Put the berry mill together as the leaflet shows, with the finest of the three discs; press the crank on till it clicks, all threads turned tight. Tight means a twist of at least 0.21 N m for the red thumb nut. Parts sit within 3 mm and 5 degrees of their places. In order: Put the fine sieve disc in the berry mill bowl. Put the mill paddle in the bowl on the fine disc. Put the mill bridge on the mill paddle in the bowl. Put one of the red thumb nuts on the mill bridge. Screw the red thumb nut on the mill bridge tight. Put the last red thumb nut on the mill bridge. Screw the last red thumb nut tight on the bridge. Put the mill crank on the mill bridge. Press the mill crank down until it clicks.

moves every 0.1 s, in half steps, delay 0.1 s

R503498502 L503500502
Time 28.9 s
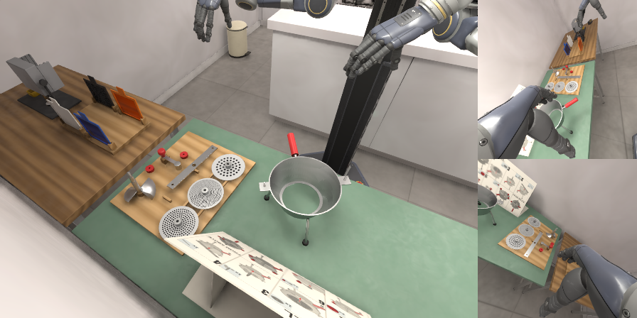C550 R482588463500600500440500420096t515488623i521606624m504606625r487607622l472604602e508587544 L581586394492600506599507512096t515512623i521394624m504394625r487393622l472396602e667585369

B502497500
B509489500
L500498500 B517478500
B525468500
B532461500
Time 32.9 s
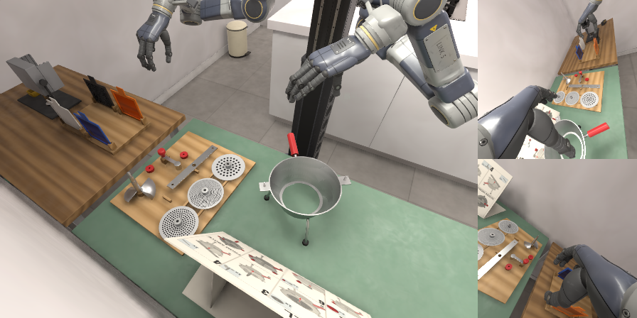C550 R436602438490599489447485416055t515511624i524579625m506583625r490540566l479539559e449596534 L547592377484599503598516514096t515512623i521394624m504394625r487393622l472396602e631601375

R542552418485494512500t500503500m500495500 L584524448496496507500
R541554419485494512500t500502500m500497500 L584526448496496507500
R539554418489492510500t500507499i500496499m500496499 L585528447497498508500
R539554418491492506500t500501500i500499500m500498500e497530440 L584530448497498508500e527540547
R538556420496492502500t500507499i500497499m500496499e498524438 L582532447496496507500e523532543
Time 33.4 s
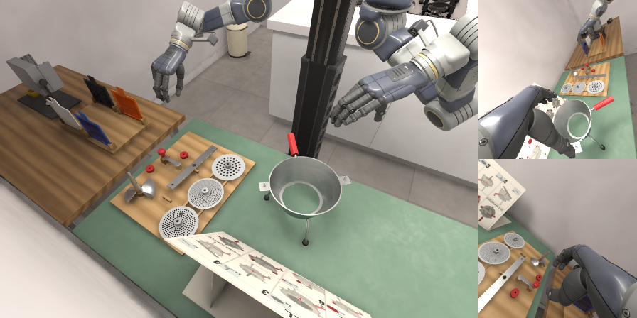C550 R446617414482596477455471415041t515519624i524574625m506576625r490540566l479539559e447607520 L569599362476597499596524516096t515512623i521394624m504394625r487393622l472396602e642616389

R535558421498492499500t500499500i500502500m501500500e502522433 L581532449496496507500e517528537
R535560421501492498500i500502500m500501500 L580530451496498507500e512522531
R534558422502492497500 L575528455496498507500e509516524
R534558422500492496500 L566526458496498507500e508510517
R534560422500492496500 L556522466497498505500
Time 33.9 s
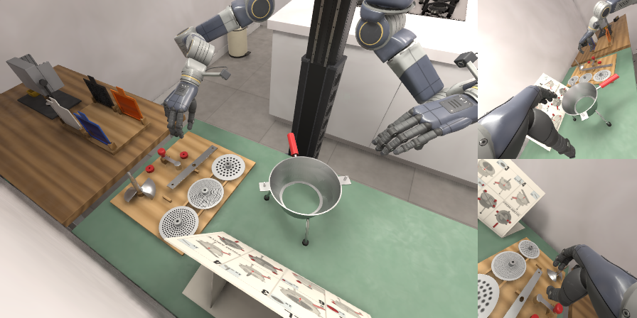C550 R456634391486596476461472412041t515519624i524575625m506575625r490540566l479539559e448613501 L590608348469595495593532518096t515512623i521394624m504394625r487393622l472396602e647624399

R533560424502492497500 L544516475498498503500
R532556426502494497500 L531510484
R529550434499494497500 L520506491
R523542444499494497500e519502451 L508502498497500501500
R517534457 L501498503
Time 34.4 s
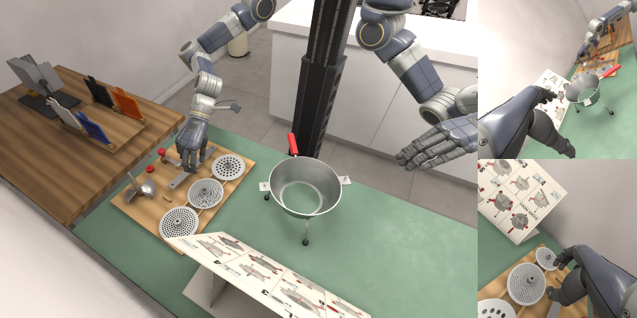C550 R466650371490597477467475409042t515519624i524575625m506576625r490540566l479539559e454617483 L600612342466594494592534518096t515512623i521394624m504394625r487393622l472396602e648625401

R512522470501498498500
R508514484
R501504494498498499500
hold
hold
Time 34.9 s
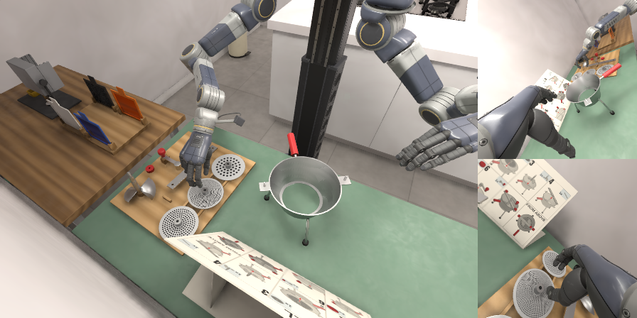C550 R468654364492597477469476408042t515519624i524575625m506576625r490540566l479539559e457617476 L600612342466594493592535518096t515512623i521394624m504394625r487393622l472396602e648625402

R500498504
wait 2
R499498506 L500496504
hold
R500498504
hold
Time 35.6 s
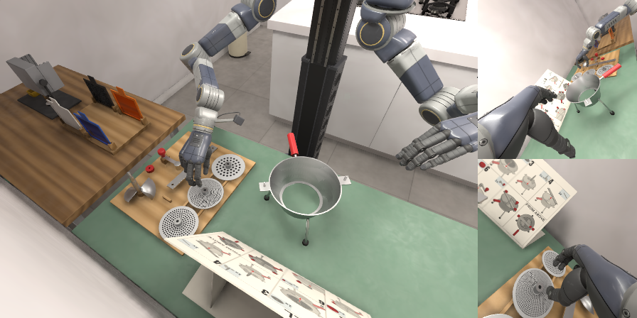C550 R468654365492597477469476408042t515519624i524575625m506576625r490540566l479539559e456618476 L600611342466594493592535518096t515512623i521394624m504394625r487393622l472396602e648625401

hold
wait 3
R499514502509500496500
R497530501520500494500
R498536499524500491500
R499536497524500491500
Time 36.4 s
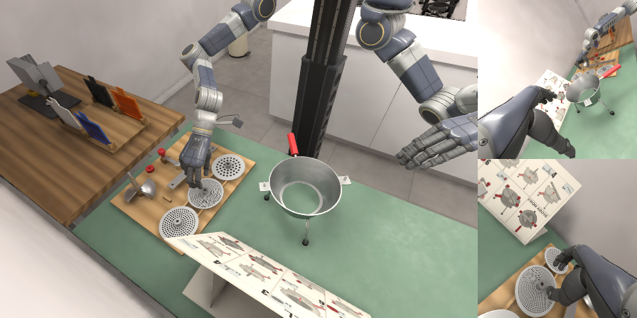C550 R468658365495599485468484407042t515519624i524575625m506576625r490540566l479539559e457616474 L600611342466594493592535518096t515512623i521394624m504394625r487393622l472396602e648625401

R500532500519500493500
R499528502512500496500
R498528503506500499500e507498485
R500530504
R501528503
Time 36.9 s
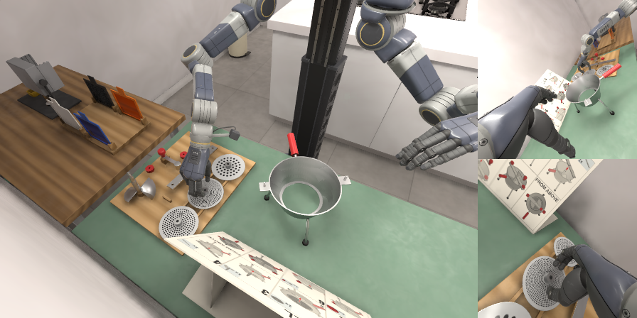C550 R468667365500600500468500405042t515519624i524575625m506576625r490540566l479539559e460614467 L600611342466594493592535518096t515512623i521394624m504394625r487393622l472396602e648625401

R501524503500500500500
R501512503
hold
hold
hold
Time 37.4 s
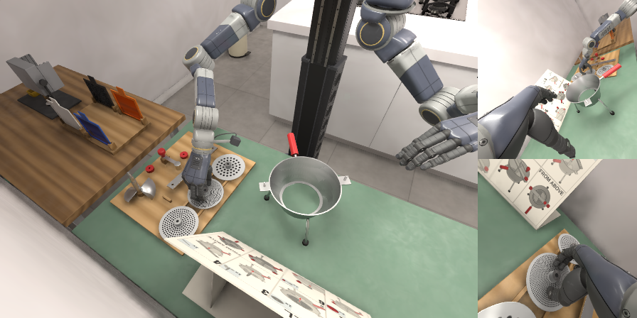C550 R468672365500600500468500405042t515519624i524575625m506576625r490540566l479539559e461616467 L600611342466594493592535518096t515512623i521394624m504394625r487393622l472396602e648625401

Rt500504500i500496500m500496500
hold
Ri500496500m500496500
Rt500503500i500496500m500496500
Ri500496500m500496500
Rt500503500i500496500m500496500
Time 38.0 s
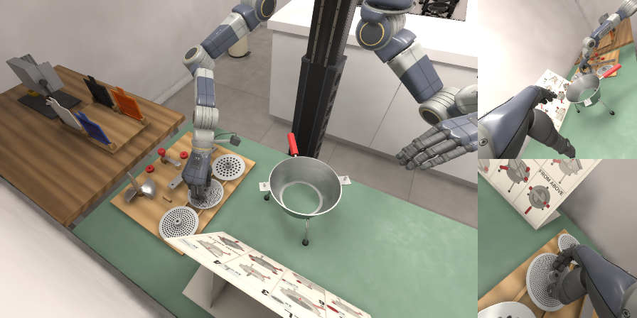C550 R468672365500600500468500405032t515523624i524570625m506570625r490540566l479539559e461616467 L600611342466594493592535518096t515512623i521394624m504394625r487393622l472396602e648625401

Ri500496500m500496500
Rt500503500i500496500m500496500
Rt500503500i500496500m500496500
Rt500503500i500496500m500496500
Rt500503500i500496500m500496500
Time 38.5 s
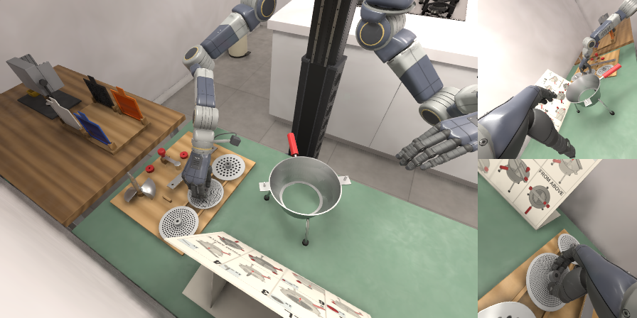C550 R468672365500600500468500405022t515527624i524564625m506564625r490540566l479539559e461616467 L600611342466594493592535518096t515512623i521394624m504394625r487393622l472396602e648625401

Rt500503500i500496500m500496500
Rt500503500i500496500m500496500
Rt500504500i500495500m500495500
Rt500501500i500499500m501500500
Rt500507498i499498499m500498498r500500499l500500499
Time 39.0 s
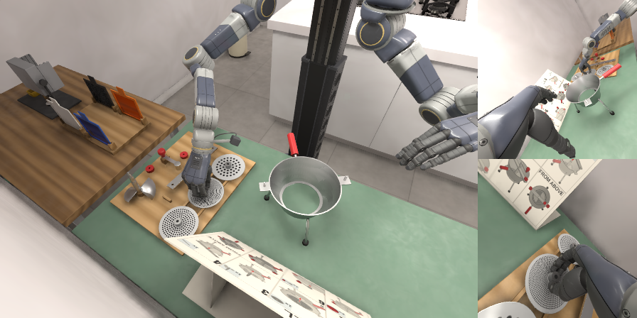C550 R468672365500600500468500405016t515529625i524559626m506559626r490540566l479539559e461616467 L600611342466594493592535518096t515512623i521394624m504394625r487393622l472396602e648625401

Rt501514496i498495498m500495497r500500497l500500497
Rt501517494i498493497m499493496
Rt501515495i499492497r500500497
Rt501515495i499491497m500492497r500500497l501501498
Rt501515496l501501498
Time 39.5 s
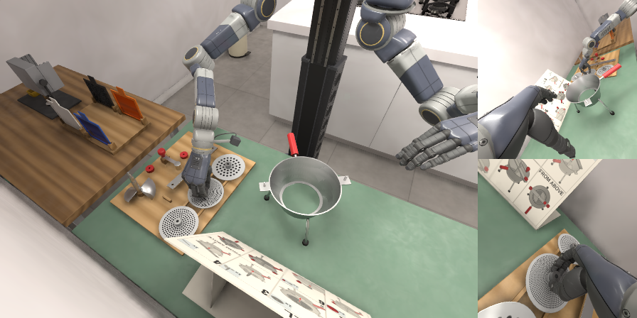C550 R468672365500600500468500405013t516532623i524559625m505559624r490540563l479540556e461616467 L600611342466594493592535518096t515512623i521394624m504394625r487393622l472396602e648625401

Rr500500497l500501498
Rr500500497l500500498
R501484503500498500500
R503456502500494500500r500501497l500500498
R514428500500490500500
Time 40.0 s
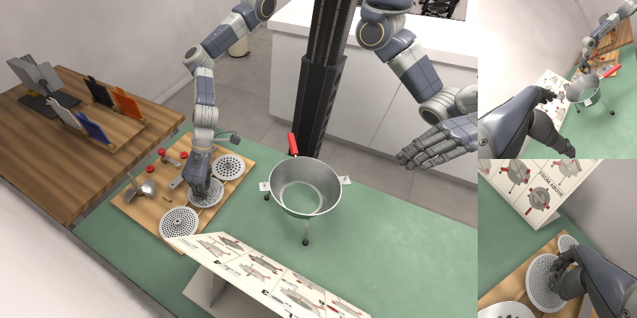C550 R468670365500600500469500405013t516531624i524559625m506559625r491540559l479540553e461616467 L600611342466594493592535518096t515512623i521394624m504394625r487393622l472396602e648625401

R531414496500488500500e490462486
R549412493500486500500r499501499l500501499e496458476 L500498504
R566414489500484500500e503458469
R574416487500484500500e510462464
R576418488500486500500r500501499e515460460
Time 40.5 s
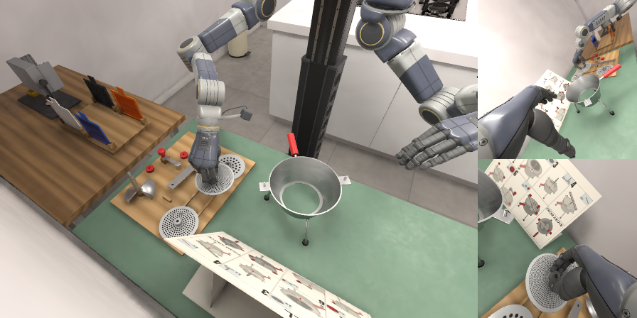C550 R481647362500600500481500402013t516531624i524559625m506559625r490542557l478541552e459606463 L600611342466594493592535518096t515512623i521394624m504394625r487393622l472396602e648625402

R578426487500486500500e521462459
R587436485500484500500e528464454
R596454482501484498500e536470454
R603474482499484497500
R606488481498484499500
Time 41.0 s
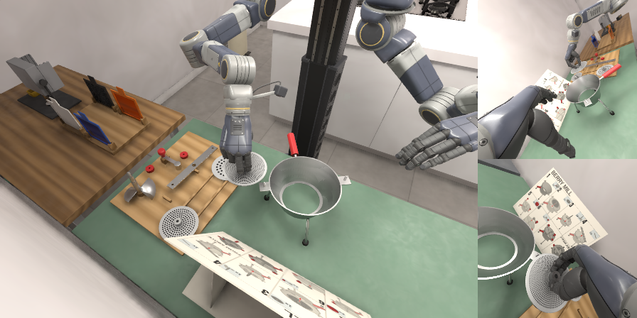C550 R505631357500600500496500400013t516531624i524559625m506559625r490542556l478542551e465596451 L600611342466594493592535518096t515512623i521394624m504394625r487393622l472396602e648625401

R606496481500486500500
R603498482500486500500e561488455
R599498484498486499500e560488460
R587502485498486499500e554494470
R570508489498488499500
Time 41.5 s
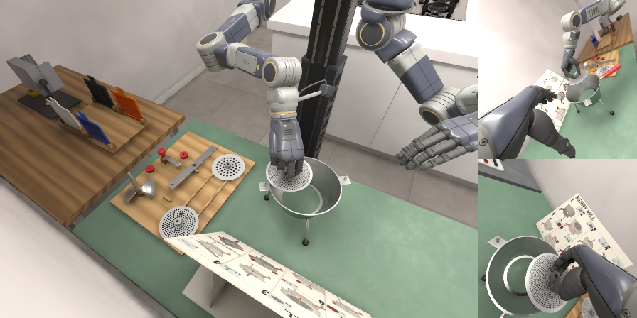C550 R533630351500600500510500400013t516531624i524559625m506559625r490542556l478542551e481594439 L600611342466594493592535518096t515512623i521394624m504394625r487393622l472396602e648625401

R546514493500492500500
R524518499500494500500
R508514503
hold
hold
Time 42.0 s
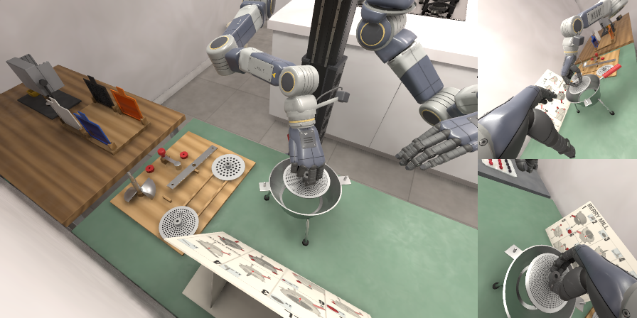C550 R542634349500600501516501401013t516531624i524559625m506559625r490542556l478542551e488595436 L600611342466594493592535518096t515512623i521394624m504394625r487393622l472396602e648625402

hold
R501498503
hold
hold
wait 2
R498524503497500501500
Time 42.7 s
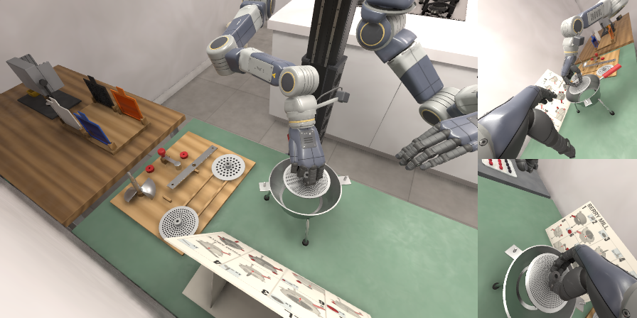C550 R542634349500600501516500401013t516531624i524559625m506559625r490542556l478542551e488595436 L600611342466594493592535518096t515512623i521394624m504394625r487393622l472396602e648625402

R496552502496500502500
R496566502
R497566501497500501500e504528505
R501560503
R500546504
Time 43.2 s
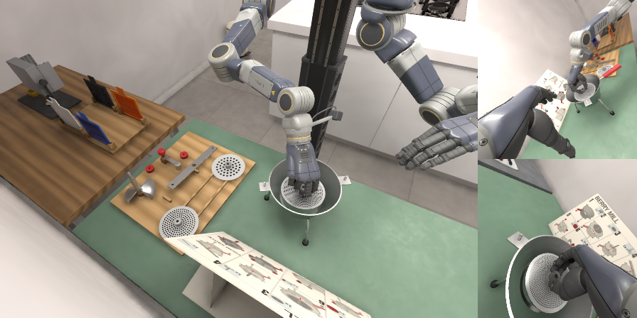C550 R542649349499600498516499401013t516531624i524559625m506559625r490542556l478542551e488602438 L600611342466594493592535518096t515512623i521394624m504394625r487393622l472396602e648625401

R500532504
R498522503
R501510503
hold
hold
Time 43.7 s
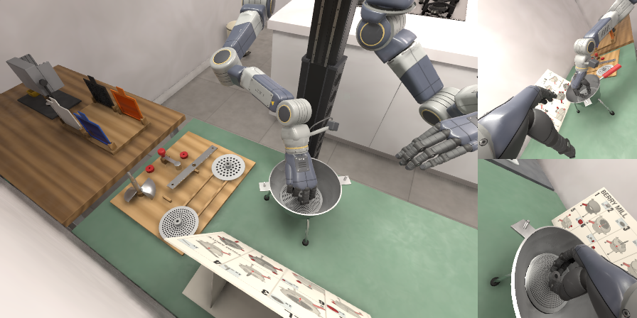C550 R542657349499600498516498401013t516531624i524559625m506559625r490542556l478542551e489606439 L600611342466594493592535518096t515512623i521394624m504394625r487393622l472396602e648625401

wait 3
Rt502515495r500501500l500500499
hold
hold
R498502503
R498506503
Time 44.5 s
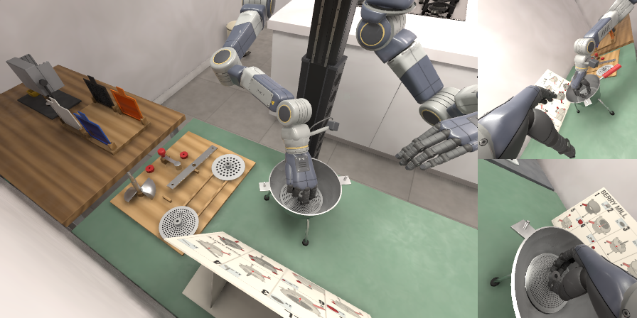C550 R542656349499600498516498401013t516532624i524559625m506559625r490543556l478542551e489606439 L600611342466594493592535518096t515512623i521394624m504394625r487393622l472396602e648625401

R498506503502500501500
R501504503
hold
hold
hold
Rt500508498i499496499m500496498
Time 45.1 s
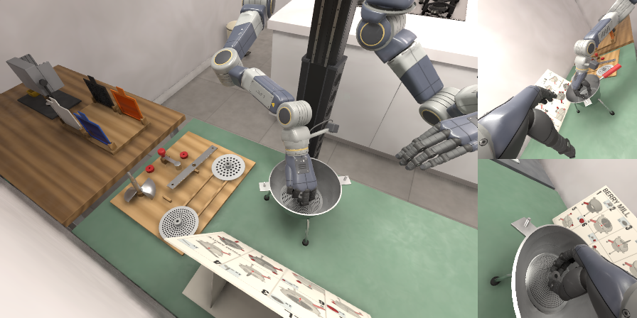C550 R542658349499600499516499401013t516531624i524559625m506559625r490543556l478542551e490606438 L600611342466594493592535518096t515512623i521394624m504394625r487393622l472396602e648625401

Rt499500500i500499500m500499500
R500496504t500498500i500501500m500502500
R500494504t500497500i500503500m500503500
Rt500497500i500504500m500504500
R499496502t500493500i500510500m500510500r500499502l500499501
R499496502t499489500i500514500m500514500r500500504l501498505
R501494503r500499504l500499504
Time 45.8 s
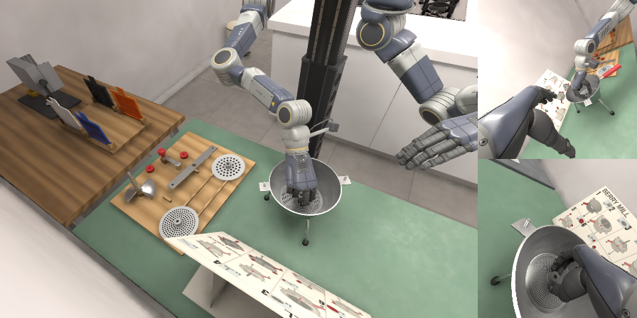C550 R541657349499600499516499401023t516527624i524565626m506565625r490543556l478541551e490606438 L600611342466594493592535518096t515512623i521394624m504394625r487393622l472396602e648625401

Ri499507500r500498506l501498504
R500494504r500498505l501499504
R500482504r500499504l501499504
R498468503l500501503
R499456502r500500502l500500502
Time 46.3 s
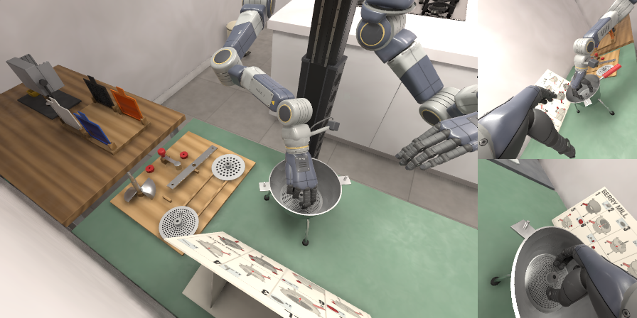C550 R542654349499600499516499401044t515517624i524576626m506576625r490541564l479539558e489605438 L600611342466594493592535518096t515512623i521394624m504394625r487393622l472396602e648625401

R501448503l500500501e497472493
R501432503e496460491
R500418504
R500420504
R500434504
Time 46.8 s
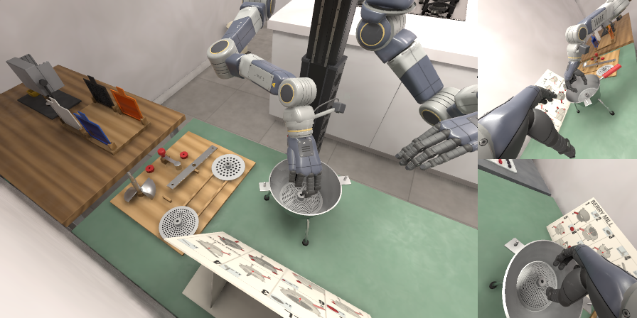C550 R542639349499600499516499401044t515517624i524576626m506576625r490541566l479539559e488597436 L600611342466594493592535518096t515512623i521394624m504394625r487393622l472396602e648625401

R500452504
R501466503
R501484503
hold
R498498503
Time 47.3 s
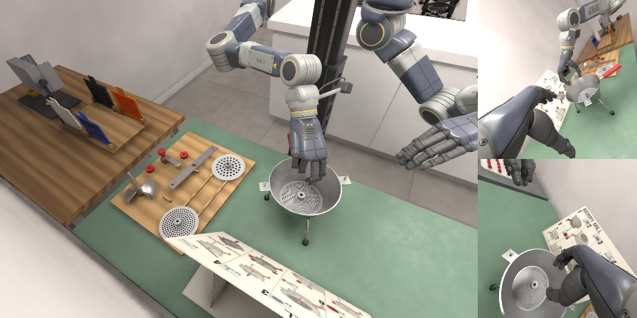C550 R542628349499600499516499401044t515517624i524576626m506576625r490541566l479539559e488592435 L600611342466594493592535518096t515512623i521394624m504394625r487393622l472396602e648625401

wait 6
Ri500502500m500499500
Rt500493501i499509501m499491497
Rt500483501i496519501m499475480
Rt500475500i493524499m499469459
Rt500477498i494520497m500479459
Rm501492470
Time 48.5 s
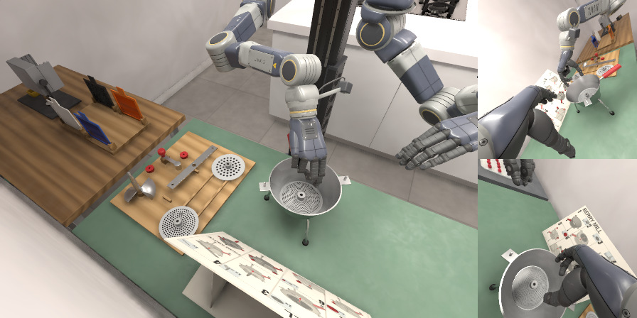C550 R541628349499600499516499401061t515497625i519599626m505547596r490541566l479539559e488592435 L600611342466594493592535518096t515512623i521394624m504394625r487393622l472396602e648625401

Ri497504498m501499488
Rm501499494
Ri499503499
R487496506497502501500t500508501i500492500m500500498
R466492509493506500500t500511501i500488500
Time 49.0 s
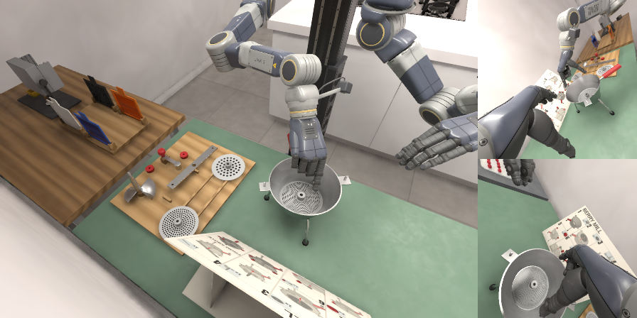C550 R542628349499600499516499401070t515488623i515602625m506544575r490541566l479539559e488592435 L600611342466594493592535518096t515512623i521394624m504394625r487393622l472396602e648625401

R439492514487512499500t500513501i500487501e449508525
R417496517479520499500t500513500i500488500e429514543
R403498520477522500500t500513500i500487500e425522552
R397500521478522498500t500513500i500489500e432528557
R396500520478522498500t500513500i500488500e440532559
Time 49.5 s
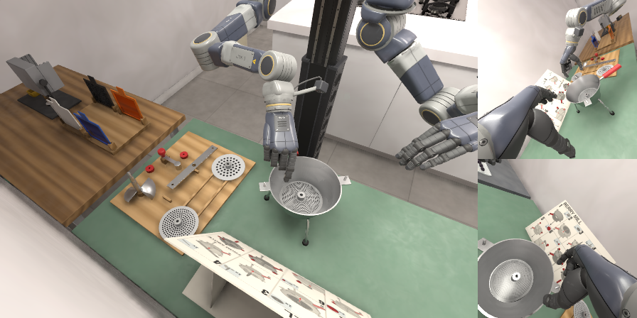C550 R524626351498599485503485401043t515506624i515584625m506544574r490541566l479539559e473595444 L600611342466594493592535518096t515512623i521394624m504394625r487393622l472396602e648625401

R397500521477522500500t500511500i500488500e445532562
R399502520479522499500t500509500i500495500e457532558
R397506518485522498500t500508500i500495500e464526555
R395508517492522497500t500502499i500495499e471518548
R395510517498522499500t500501500i500497500e479512538
